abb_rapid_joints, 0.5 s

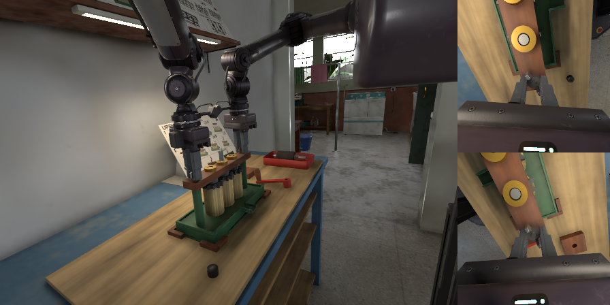R joints 97 28 -114 98 -69 3 87, 471 -115 184, 0 0 -100, 95 -31 0, 20. L joints 99 31 -117 98 -67 5 48, 478 135 184, 0 0 -100, -95 32 0, 20. Torso joints 864. Base. Camera 119 543 376, 51 -82 -26, -86 -50 -8
T_ROB_R: MoveAbsJ [97.2,28.3,-113.8,97.9,-69.2,3.3,87.0], vmax, fine, tool0;
T_ROB_R: g_MoveTo 20.0;
T_ROB_L: MoveAbsJ [99.3,30.7,-116.8,98.0,-67.0,5.0,47.8], vmax, fine, tool0;
T_ROB_L: g_MoveTo 20.5;
Set_torso [863.6];
Set_base [0.0,0.0,0.0];

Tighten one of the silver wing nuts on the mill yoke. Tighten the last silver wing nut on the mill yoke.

T_ROB_R: MoveAbsJ [94.1,29.5,-109.8,97.5,-71.9,1.0,142.9], vmax, fine, tool0;
T_ROB_R: g_MoveTo 0.0;
T_ROB_L: MoveAbsJ [105.5,27.5,-125.5,99.4,-60.0,8.8,-5.2], vmax, fine, tool0;
T_ROB_L: g_MoveTo 0.0;
Set_base [-0.1,0.1,0.0];
